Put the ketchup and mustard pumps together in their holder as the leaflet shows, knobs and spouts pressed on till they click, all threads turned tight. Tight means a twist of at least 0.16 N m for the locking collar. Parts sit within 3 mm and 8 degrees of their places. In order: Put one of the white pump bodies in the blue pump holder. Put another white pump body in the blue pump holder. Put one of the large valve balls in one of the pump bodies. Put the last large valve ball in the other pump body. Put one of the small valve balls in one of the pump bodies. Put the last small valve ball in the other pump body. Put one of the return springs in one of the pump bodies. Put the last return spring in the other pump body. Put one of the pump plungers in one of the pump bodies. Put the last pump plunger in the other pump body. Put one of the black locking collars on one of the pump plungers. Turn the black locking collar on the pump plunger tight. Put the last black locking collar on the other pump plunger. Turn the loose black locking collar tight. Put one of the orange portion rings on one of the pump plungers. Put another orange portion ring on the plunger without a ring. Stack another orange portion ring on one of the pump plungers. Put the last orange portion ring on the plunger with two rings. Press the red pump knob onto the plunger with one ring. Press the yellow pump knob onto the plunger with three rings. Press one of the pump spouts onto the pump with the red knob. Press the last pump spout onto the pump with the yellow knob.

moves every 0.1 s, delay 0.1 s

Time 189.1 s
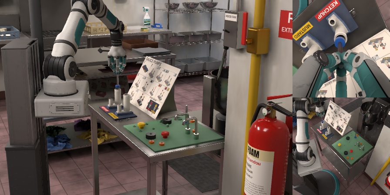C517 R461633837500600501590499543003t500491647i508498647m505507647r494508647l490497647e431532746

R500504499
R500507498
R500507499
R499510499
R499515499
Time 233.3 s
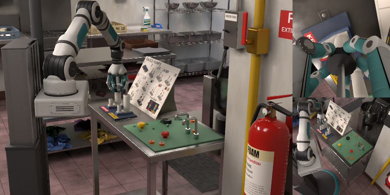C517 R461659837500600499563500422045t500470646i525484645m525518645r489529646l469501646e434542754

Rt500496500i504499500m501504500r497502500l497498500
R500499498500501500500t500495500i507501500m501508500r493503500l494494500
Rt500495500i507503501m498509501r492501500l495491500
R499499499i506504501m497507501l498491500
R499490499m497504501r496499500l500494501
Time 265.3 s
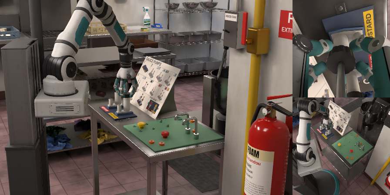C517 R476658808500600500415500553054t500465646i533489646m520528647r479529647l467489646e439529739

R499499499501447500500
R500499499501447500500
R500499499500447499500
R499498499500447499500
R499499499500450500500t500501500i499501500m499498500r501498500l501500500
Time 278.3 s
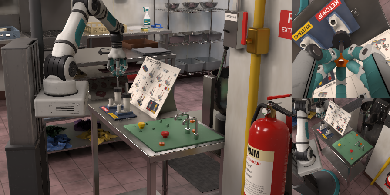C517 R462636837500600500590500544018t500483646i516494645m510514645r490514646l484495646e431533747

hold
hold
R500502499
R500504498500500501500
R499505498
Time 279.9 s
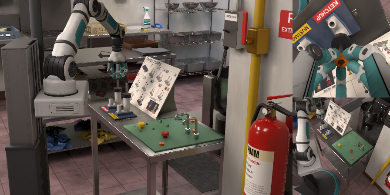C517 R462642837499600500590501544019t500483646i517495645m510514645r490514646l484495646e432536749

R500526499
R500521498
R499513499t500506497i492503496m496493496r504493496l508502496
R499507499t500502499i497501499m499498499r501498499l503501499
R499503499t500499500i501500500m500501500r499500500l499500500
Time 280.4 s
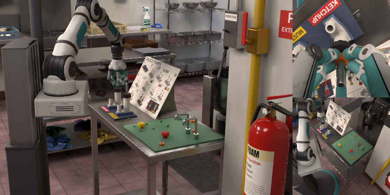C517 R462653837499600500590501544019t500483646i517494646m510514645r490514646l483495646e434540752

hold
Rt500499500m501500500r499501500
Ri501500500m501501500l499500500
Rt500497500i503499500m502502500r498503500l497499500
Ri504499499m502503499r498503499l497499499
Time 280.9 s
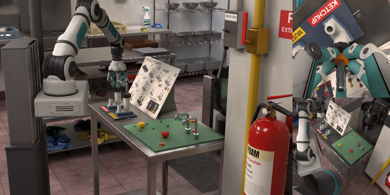C517 R462654837499600500590501544023t500481646i519494646m511516646r488516646l481494646e434540752

Rt500497500i502499500m502502500r498503500l498499500
R500497499t500498500i502499500l498499500
R500487499t500498500i501500501m501501501l498499501
R500474498t500497501i503499501m502502501r499502501l497499501
R500459497t500496501i504499501m502503501r498503501l496499501
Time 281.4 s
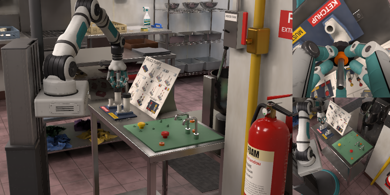C517 R462650837499600500590501544030t500477646i522493646m513519646r486518646l478493646e433538751

R501453493t500497500r498503500
R508465476l498499500
R516484458
R520495449
R521498448
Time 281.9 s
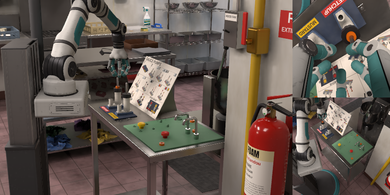C517 R467635825499600500590500544037t500474646i525492647m515521647r484521646l475492647e433525737

R521499448
R521499448
R520499448
R520499448
R520499448
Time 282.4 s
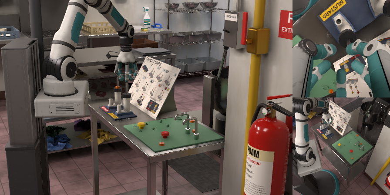C517 R478634797499600501590501544037t500473646i525492647m515521647r484522646l475492647e433517721

R520500448
R520501448
R520503448
R520506449
R520510450
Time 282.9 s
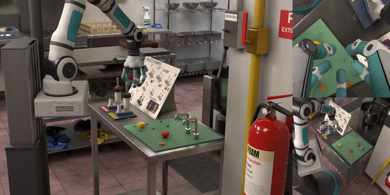C517 R489636770499600501590501544037t500473646i525492647m515521647r484522646l475492647e433512709

R520514451
R519517451
R518520452
R518521452
R519522453
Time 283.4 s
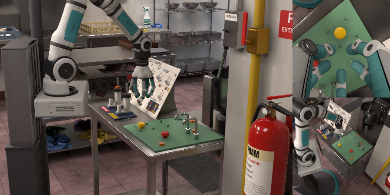C517 R500645744499600500590501544037t500473646i525492647m515521647r484522646l475492647e438513703

R519522453
R518522453
R518521452
R518521452
R518521453
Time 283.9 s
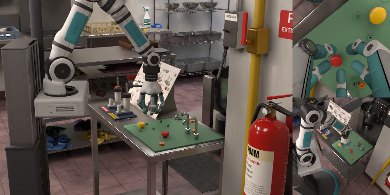C517 R510657719499600501590501544037t500473646i525492647m515521647r484522646l475492647e450516698

R519521453
R519521454
R515518462
R511512471
R505506484
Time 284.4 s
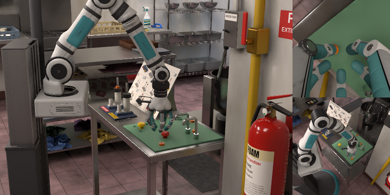C517 R519668697499600501590501544037t500473646i525492647m515521647r484522646l475492647e461522691

hold
hold
R500499500500500499500
hold
hold
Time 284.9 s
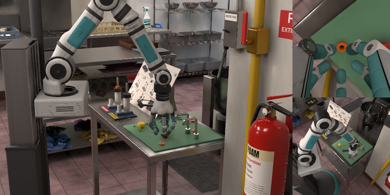C517 R520669694500600500590500544037t500473646i525492647m515521647r484522646l475492647e462523690

R499508500
R499518501
R499524500
R500525500
R499520499
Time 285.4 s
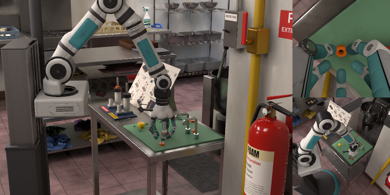C517 R520677695500600500590500544037t500473646i525492647m515521647r484522646l475492647e469528691

R499513499t500501500i498501500m499498500r501499500l501500500
R498506499t500505500i495502500m497496500r503497500l505501500
R499503499
Rt500505500i495502500m497496500r502496500l505502500
Rt500505500i495501500m497496500r502496500l505502500
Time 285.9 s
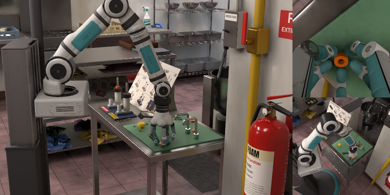C517 R520682695500600500590500544029t500478646i521493647m513518647r487519646l479493647e471530691

Rm498497500r502496500
Rt500502499i496501498m498497498r502497498l504501498
R498499500t500505497i491503496m495492496r505493496l508503496
R497490504t500509495i486505492m492488492r508489493l513504492
R495478511m492488493l513505493
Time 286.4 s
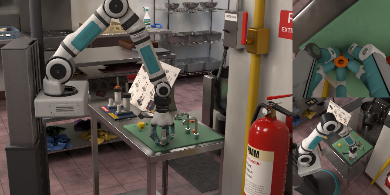C517 R520682695500600500590500544020t500482646i517494646m510514646r489515645l483494646e470529691

R489473526t500509496l513505493
R482474540i487504493
R480477547
R480479549m492489493
R480480549
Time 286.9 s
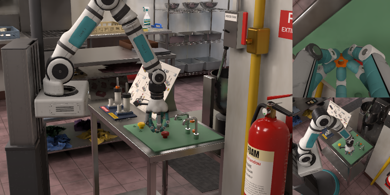C517 R513669713500600500590500544019t500483646i516495646m510514646r490514645l483494645e457521700

R480479549
R479479549
R479480549
R480480549
R480480549
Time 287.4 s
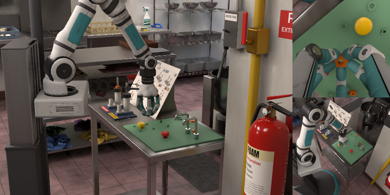C517 R502659740500600499590500544019t500483646i516495646m510514646r490514645l483494646e446517708

R480479549
R480479548
R480479549
R480480549
R480480549
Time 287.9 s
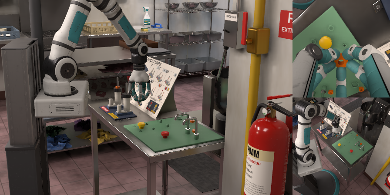C517 R492648767500600500590500544019t500483646i516495646m510514646r490514645l483494646e438516715

R480479549
R480479549
R480480548
R480481548
R481483547
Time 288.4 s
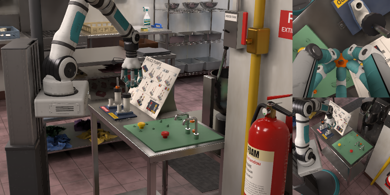C517 R482638793500600500590500544019t500483646i516495646m510514646r490514645l483494646e435518724

R484494536
R490504523t500508496i488503493m493489493r505490494l512505493
R495505510
hold
hold
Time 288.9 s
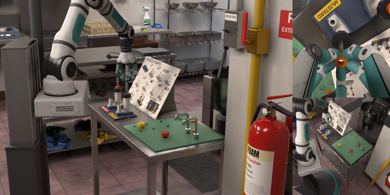C517 R476637808500600500590500544019t500483646i516495646m510514646r489514645l483494646e434521730

hold
R499502498
R499505498
R499506498
R499504499
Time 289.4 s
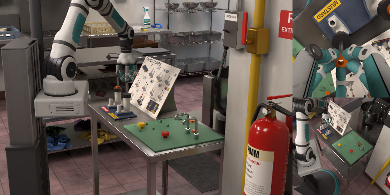C517 R476638807500600500590500544019t500483646i516494646m510514646r489514645l483494646e435522731

R499504499
R500504499
R500503499
hold
hold
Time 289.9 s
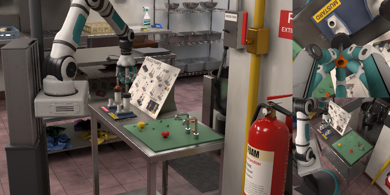C517 R476640807500600500590500544019t500483646i516494646m510514646r489514645l483494646e435522731

hold
R499506499
R499515499
R499523499
R499526499
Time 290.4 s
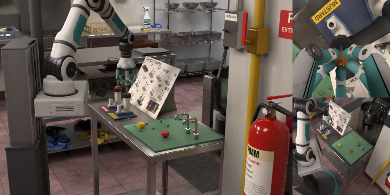C517 R476646807500600500590500544019t500483646i516494646m510514646r489514645l483494646e436524734

R499522498
R500514498t500506497i490503495m495491495r505493496l510504495
R500507499t500502499i497501499m498497499r502497499l503501499
R499503499t500499500i501500500m500501500r499500500l499500500
Rr499500500
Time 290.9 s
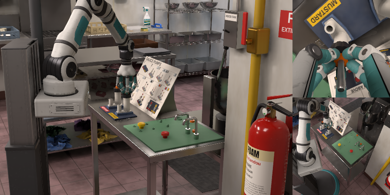C517 R476654807500600500590500544020t500482646i517494646m510514646r489515646l482494646e438527737

Rm501501499r499501499
Rt500499500i501500500l499500500
Rt500497500i503499500m502502500r498502500l497499500
Rt500496500m502502500r498503500
Rr499502500l497499499
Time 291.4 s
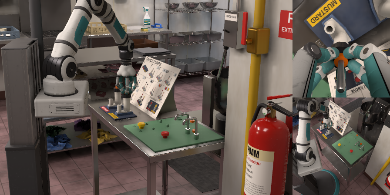C517 R476654807500600500590500544026t500479646i519494646m512517646r487517645l480493646e438527737

R499497499i501499500r501500500l499500500
R499486499r501499500
R500473499t500499500i502499500m501501500r500500501l499500500
R501458498500501501500m501502501r499501501l499500501
R506452496500502501500t500499501i502500501r499502501l498500501
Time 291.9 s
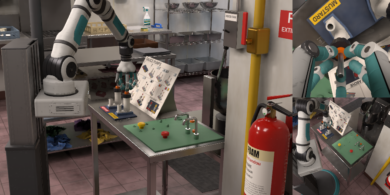C517 R476644807499600500590501543029t500477646i521493646m513518646r487518646l479493646e436523733

R523465489500504500500t500499501i502500501
R541485482500505500500m501501500l499500500
R552497478500506500500
R553499478500507500500
R552500478499507499500
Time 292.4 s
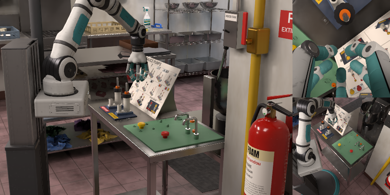C517 R497635799499600501594501534032t500476647i523493647m514520646r486519646l477493646e443523727

R551502478499506499500
R550506478500506499500
R549511478500506499500
R548517479500506499500
R546523480500507499500
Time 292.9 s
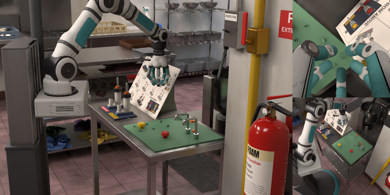C517 R524640788499600500597501523032t500476647i523493647m514520646r486519646l477493646e456530727

R544528481500507499500
R542531482500506499500
R541532482500506499500
R541531482500507499500
R541531482500507499500
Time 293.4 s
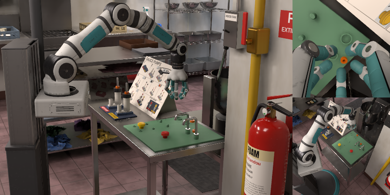C517 R547656779499600500599501511032t500476647i523493647m514520646r486519646l477493646e473546728

R539531483500506499500
R533526485501505499500
R525518488501504499500
R513508493
R503502498
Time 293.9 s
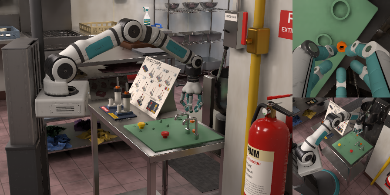C517 R563669772499600500600501503032t500476647i523493647m514520646r486519646l477493646e483561727

hold
hold
R499508499
R498518499
R498525499
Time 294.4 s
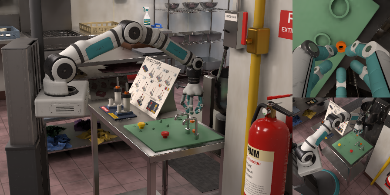C517 R563673772500600500600500503032t500476647i523493647m514520646r486519646l477493646e484563727

R499525500
R499519499
R499512499t500502500i498501500m500499500r501499500l501500500
R499506499t500505500i495502500m498497500r503496500l504501500
R499503499t500505500
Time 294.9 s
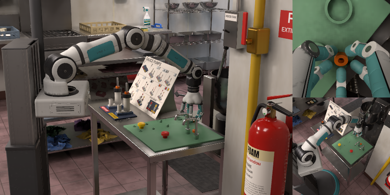C517 R563682772500600500600500503030t500478647i521493647m514519646r487518646l478493646e485569729

R499500499t500504500i496501500m497497500l504501500
Rt500501499i498500499m499499499l501500499
Rt500505498i493502497m496495497r504494497l506502497
Rt500509495i488504493m493491494r507490493l511504494
R498498499t500511495i485505492m492489493r509488492l514504493
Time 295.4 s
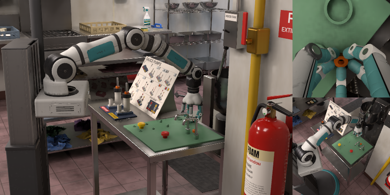C517 R563682772500600500600500503020t500483646i517495646m510515645r489515646l483494645e485569729

R496488500500499500500
R492475502500498500500i487504493l511504494
R481465506500496500500
R470460510500495500500
R464459513500495500500
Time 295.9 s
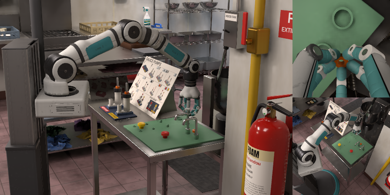C517 R556670775500600500600500508019t500483646i516495646m510514644r490515645l483494645e479556729

R463460514500494500500
R463461514500494500500
R462461514500494501500
R462461514500495501500
R462461514500495501500
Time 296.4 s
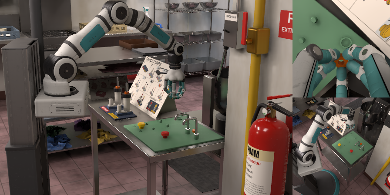C517 R536649783501600500598499518019t500483646i516495646m510514644r490515645l483495645e464537728

R460463514499494501500
R458467515499494500500
R455473517500494500500
R452479518500494501500m494490494r507488493
R450487518500494501500
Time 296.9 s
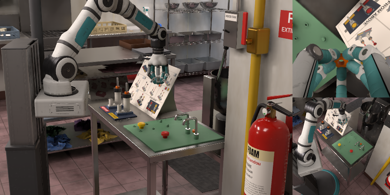C517 R513634792501600500596499529019t500483646i516495646m510514644r490515645l483495645e449525726

R449493519500494501500
R449496519500494500500
R448498519500494500500
R448499519500495501500
R451501518501495501500
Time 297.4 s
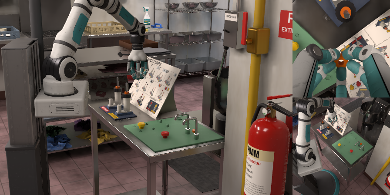C517 R486632803501600499592500539018t500483646i516495646m510514644r490515645l483494645e437521727

R464508513501496501500
R479514507500497500500
R492511502
hold
R500499499501500501500
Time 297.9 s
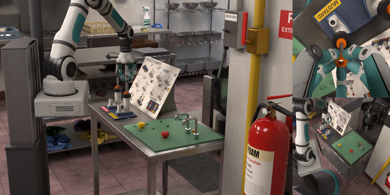C517 R476637807501600499590500543018t500483646i516495646m510514644r490515645l483494645e434521730

hold
R499499499
hold
R499502499
R500504499
R500505499
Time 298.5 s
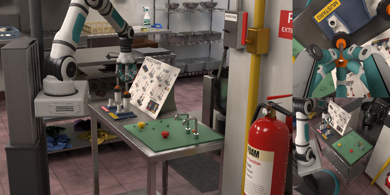C517 R475637807500600500590500543018t500483646i516495646m510514644r490515645l483494645e435521730

R500505499
R499505499
R499504499t500509495r506488493l511505494
R499502499
hold
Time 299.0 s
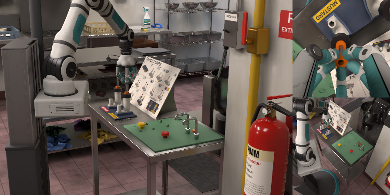C517 R476640808500600500590500543018t500483646i516495646m510514644r490514645l483495645e435522731

hold
R499505499
R499512499
R499519499
R500520499
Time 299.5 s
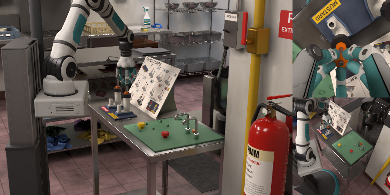C517 R476644808500600500590500543018t500483646i516495646m510514644r489514645l483495645e436524733

R500517498
R499511498t500507496i490503495m495493496r505491495l508504495
R499506498t500502499i497501499m498498499r502497499l503501499
R499503499t500499500i501500500m501500500r500501500l499500500
Rm501500500
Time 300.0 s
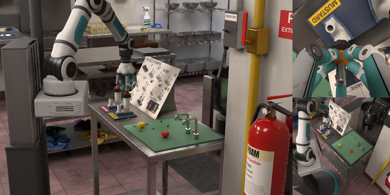C517 R476651807500600500590500543020t500483646i517495646m510515645r489515646l483494645e438526736

Rt500499500m501501500r499500500
Ri501500500r499500500l499500500
Rt500497500i503499500m502502500r498502500l497499500
hold
hold
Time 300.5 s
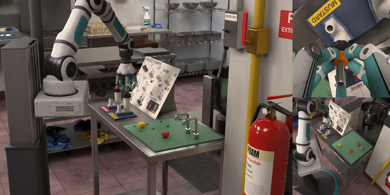C517 R476651807500600500590500543024t500480646i519494646m512516645r488517646l480494645e438526736

R499486499t500498500i502499500m501502500
R500472498t500497500i503499500m501502501r499502500l499499501
R505461494500501500500l498499501
R512459488500502501500i502499501
R525469478500504501500m501501501
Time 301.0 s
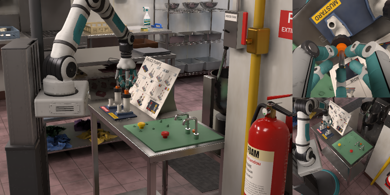C517 R477640806500600500590500543031t500476646i523493646m514519646r486519646l478493646e435521729

R537483469499506500500
R543492464499507500500
R544494464499506500500
R543496463499506500500
R542497463499506500500
